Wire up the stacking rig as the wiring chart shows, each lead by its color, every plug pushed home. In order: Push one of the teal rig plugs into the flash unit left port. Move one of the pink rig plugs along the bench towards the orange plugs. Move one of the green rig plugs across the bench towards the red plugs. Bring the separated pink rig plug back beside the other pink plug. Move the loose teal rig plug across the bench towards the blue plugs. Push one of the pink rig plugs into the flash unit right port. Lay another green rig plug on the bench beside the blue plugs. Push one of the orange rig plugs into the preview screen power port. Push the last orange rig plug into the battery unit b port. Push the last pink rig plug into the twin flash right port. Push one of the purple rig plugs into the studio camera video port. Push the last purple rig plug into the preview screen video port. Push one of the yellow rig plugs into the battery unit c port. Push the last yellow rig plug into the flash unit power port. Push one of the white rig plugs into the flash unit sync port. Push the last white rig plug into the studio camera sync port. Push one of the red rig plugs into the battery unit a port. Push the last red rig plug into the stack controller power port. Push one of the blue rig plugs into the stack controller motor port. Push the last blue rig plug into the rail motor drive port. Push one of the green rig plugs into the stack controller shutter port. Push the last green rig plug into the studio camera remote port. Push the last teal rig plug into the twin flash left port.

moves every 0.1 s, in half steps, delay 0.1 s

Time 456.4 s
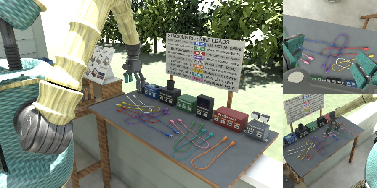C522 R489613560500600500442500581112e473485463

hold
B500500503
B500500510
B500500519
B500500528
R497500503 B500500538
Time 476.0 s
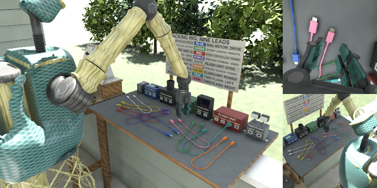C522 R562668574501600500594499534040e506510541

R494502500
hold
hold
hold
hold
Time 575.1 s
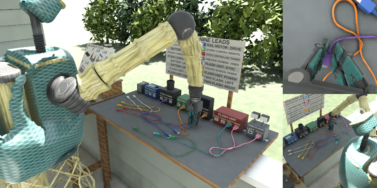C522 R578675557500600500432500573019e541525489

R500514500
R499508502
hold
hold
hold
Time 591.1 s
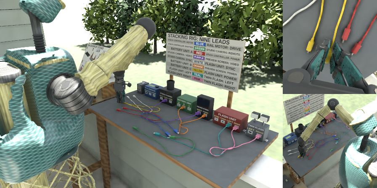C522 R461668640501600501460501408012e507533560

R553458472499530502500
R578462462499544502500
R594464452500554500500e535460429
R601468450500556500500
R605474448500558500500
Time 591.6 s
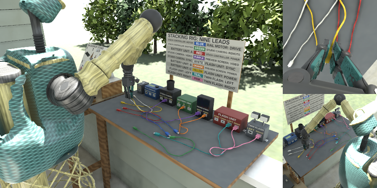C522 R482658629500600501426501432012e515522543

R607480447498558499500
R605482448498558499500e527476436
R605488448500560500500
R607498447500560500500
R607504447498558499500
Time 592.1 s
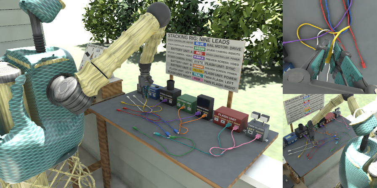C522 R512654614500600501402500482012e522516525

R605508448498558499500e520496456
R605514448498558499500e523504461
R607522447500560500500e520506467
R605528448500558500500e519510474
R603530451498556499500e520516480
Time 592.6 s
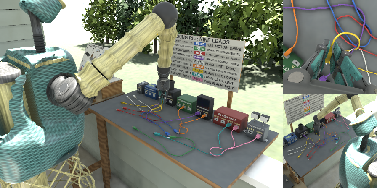C522 R541659600499600501407499537012e528517515

R603534457500556497500e522522487
R601538463500552497500e524530494
R586540477498540499500e521534503
R570538492500528500500
R546532508501514498500
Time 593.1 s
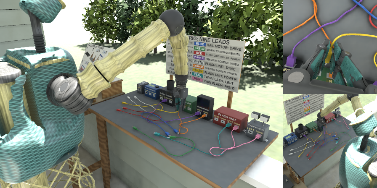C522 R566669592499600500431499572012e535526513

R527524515500504497500
R509512511
hold
hold
hold
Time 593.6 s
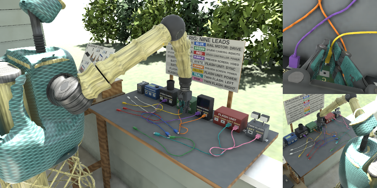C522 R569673594500600500432500574012e536529516

hold
R505500512
R511498520
R513498522
R514498520
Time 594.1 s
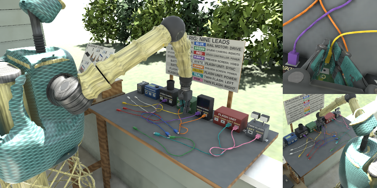C522 R572673597500600500432500574012e537531518

R511500515
R511500512
R509500511
R508498509
R509500511
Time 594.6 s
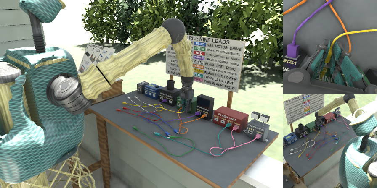C522 R574673600500600500432500574012e537534519

R511500512
R515500513
R517500514
R512500510
hold
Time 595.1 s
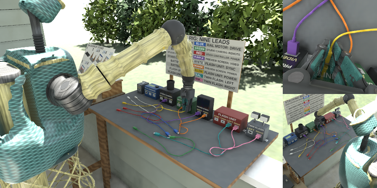C522 R575672601499600499432500574012e538536520

hold
R505500504
R500500500503500497514
hold
hold
hold
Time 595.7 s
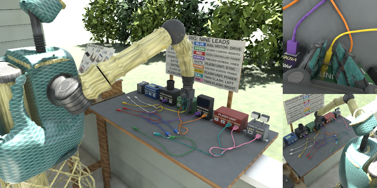C522 R576673601500600500432500574026e537535520

R497496497
R492482493e499486486
R485466490500500500509e496474478
R473462495500494500500
R461470506500486500500
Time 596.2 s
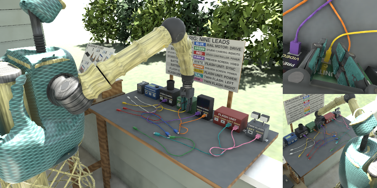C522 R573668600500600500432500573034e536530517

R442482521500472500500
R422492535499460502500
R405498545499450502500e483494525
R393500550500444500500e484496531
R392500552500444500500e481498537
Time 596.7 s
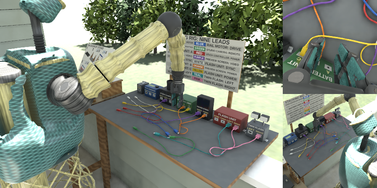C522 R554665608500600500411500546035e531526522

R390502553500442500500e480502541
R392504555500444500500e480506541
R392504555499444502500
R392504552499442502500
R390502553502442501500
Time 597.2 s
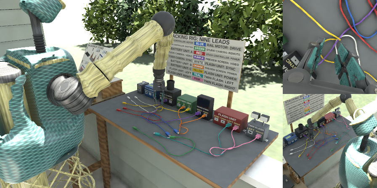C522 R524666622500600499400500493035e525527535

R392502555502444501500e478516547
R392504555502444501500e479522548
R393506553500444500500e475524553
R393504553500444500500
R395504552500444503500
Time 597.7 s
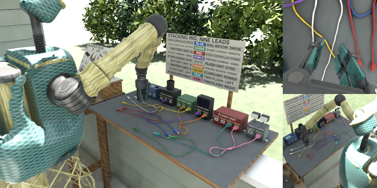C522 R494666637501600500419501442035e517532550

R400504548500448503500
R414506542502456501500e471524546
R432508533500466500500e476522537
R452508525500478500500e482518527
R468510515502488501500e489514519
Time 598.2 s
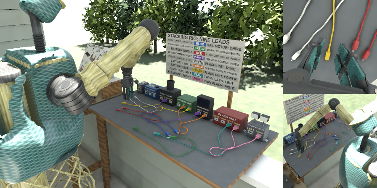C522 R471668649500600500449500414035e509538561

R485506505e495506509
R496500502e499502502
Re501500498
hold
R500502500500500500492
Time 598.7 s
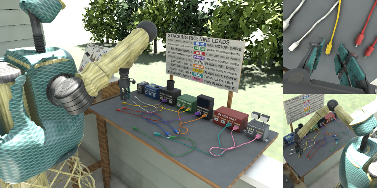C522 R468669650500600500452500412035e508539563

R500516500
R501528498
R501532498
R501526498
R500520500
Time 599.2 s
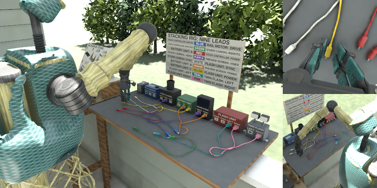C522 R468675650500600500452500412027e508542565

R500516500
R500516500e502512504
R500514500e502512504
R500510500e500508503
Re500504503
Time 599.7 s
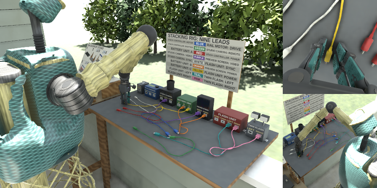C522 R468679650500600500452500412027e508545566

R498502499
hold
hold
R500500500500500500473
hold
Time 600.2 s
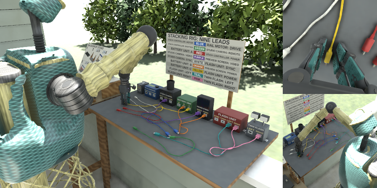C522 R468680650500600500452500412027e508545566

hold
hold
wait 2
R500478500
R500456500
R504444495
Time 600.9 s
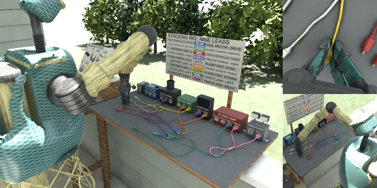C522 R469677650500600500452500412012e508542565

R512446489500504500500e511468472
R534456473500514500500e521466460
R559466453500524500500e530464447
R581472437500532500500e540462432
R597474425500538500500e544460422
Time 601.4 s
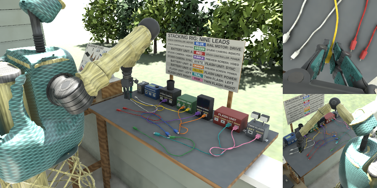C522 R478665642500600501441501419012e515532552

R601478420499540502500e545464417
R602480419497540500500e539468418
R605480419498540499500e536470415
R605482419498540499500e534474415
R603484420497542500500e531476418
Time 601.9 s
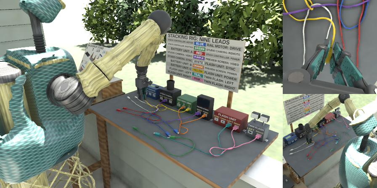C522 R506659620500600501415501447012e526523528

R606486420499542502500e528480419
R605490419498540499500e525484419
R603494417498540499500e524490420
R605498419498542499500e523494425
R606500420498542499500e522498429
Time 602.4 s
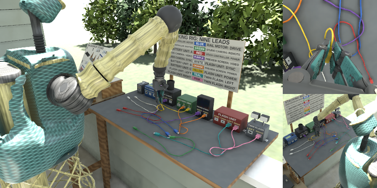C522 R535656598500600501401500484012e534519505

R603504420498542499500e519502435
R603508420498542499500e518506436
R603512420498540499500e518510442
R605516419498540499500e519514445
R603518420498540499500e518516449
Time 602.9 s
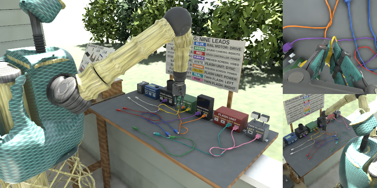C522 R564659576499600500403499523012e540522487

R602518422498540499500e516520453
R602518422498540499500e515522458
R604522423500540497500e517528462
R601524429500538497500e519532469
R600526436498536499500e520536477
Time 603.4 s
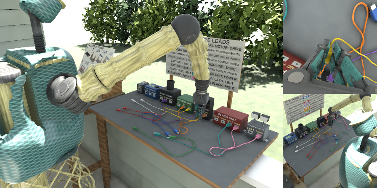C522 R592664554500600500418500558012e545530475

R587526454498530499500
R570528474500522497500
R548526497500512497500
R526520512
R511510512
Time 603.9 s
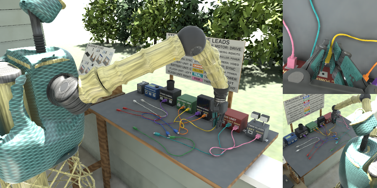C522 R612672546500600500432500574012e549540476

hold
R499498502
hold
hold
hold
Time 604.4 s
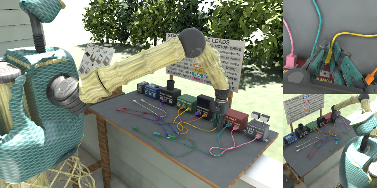C522 R613673547500600500432500573012e550540477

hold
R496496502
hold
R499498502
hold
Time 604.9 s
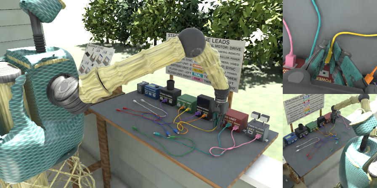C522 R612673547500600500432500573012e549540477

hold
R505498510
R511498520
R513498525
R513500522
R513498516
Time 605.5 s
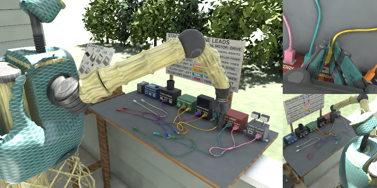C522 R615673551500600500432500573012e550542481

R509498511
R508498509
R508498509
R511500512
R512500513
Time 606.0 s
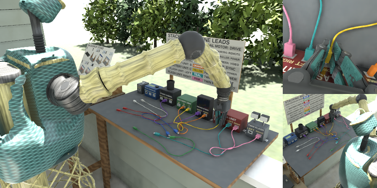C522 R617673553500600500432500573012e551544484

R514500515
R514500515
R511500512
hold
hold
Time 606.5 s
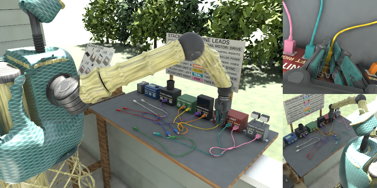C522 R618672555499600499432500574012e551545485

R505500504e500500487
R500500500503500497514
R498500499
hold
R497498500
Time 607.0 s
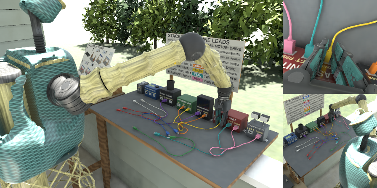C522 R618673555500600500432500573026e551545484

R497494497
R494480492
R487466491500500500509
R475462502500496500500
R463470515500490500500
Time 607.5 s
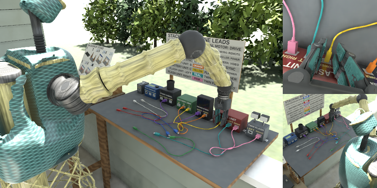C522 R616668553500600500432500573031e549540481

R446482538500484500500
R427490556500476500500e489478522
R412494574500468500500e487480534
R402498582499466502500e486482546
R400500585499466502500e485484554
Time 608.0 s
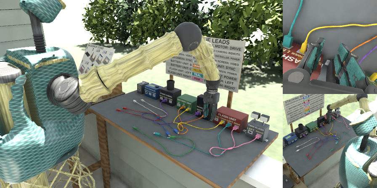C522 R598664567500600500418500557035e545533488

R401502587500464500500e484488555
R403502588502464501500e484492558
R403502588502464501500e485494561
R403502588500464500500e482498564
R403502591500464500500e481502565
